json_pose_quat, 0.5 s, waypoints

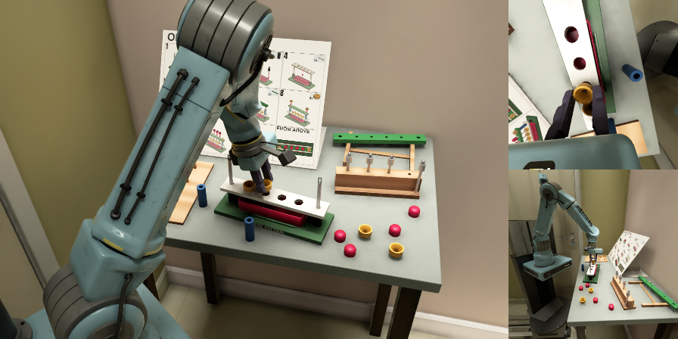R 474 121 93, 10 -24 -97, -92 -40 0, 27. Base. Camera -27 -457 736, 50 60 -62, 75 -66 -3
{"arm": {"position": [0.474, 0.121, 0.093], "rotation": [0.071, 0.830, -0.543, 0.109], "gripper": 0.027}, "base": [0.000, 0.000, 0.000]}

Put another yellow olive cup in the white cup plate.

{"arm": {"position": [0.474, 0.121, 0.080], "gripper": 0.024}}
